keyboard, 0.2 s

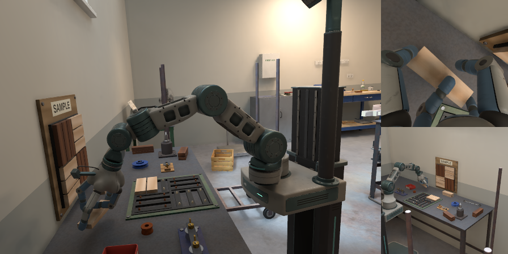R -320 388 714, -41 91 5, 12 0 99, 140, tips 0 -78 158, 41 0 158, 0 80 157, 13 0 136. Base. Camera 467, -1 19 98, 100 6 0

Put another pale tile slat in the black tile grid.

> d39 r10 w25 q2 x15
